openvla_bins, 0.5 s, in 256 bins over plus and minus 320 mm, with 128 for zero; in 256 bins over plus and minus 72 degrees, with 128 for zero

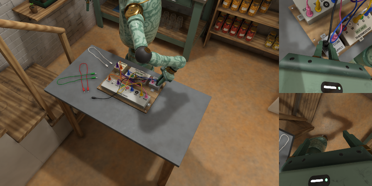R -443 -746 1757, -21 59 78, -15 -81 57, 110. L 133 -73 1427, -56 60 58, -24 -78 57, 20. Base. Camera 1195, 0 -58 -81

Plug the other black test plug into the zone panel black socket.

128 128 128 128 128 128 255 136 116 115 128 128 128 46 128 128 128
